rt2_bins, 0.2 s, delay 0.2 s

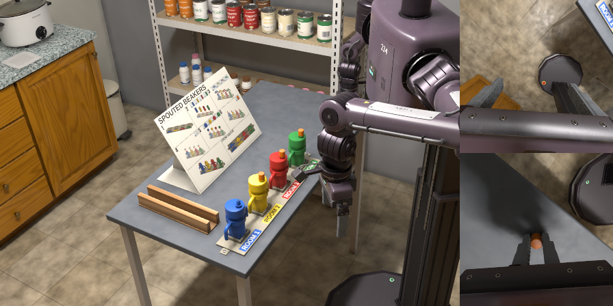R 25 -540 16, 0 0 -100, -3 100 0, 19. L 342 311 299, 0 0 -100, 0 -100 0, 110. Base. Camera 647 1243 1183, -6 -81 -58, -99 13 -8

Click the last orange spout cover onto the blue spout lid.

0 131 129 141 128 128 128 235 128 128 128 128 128 128 0 128 128 128
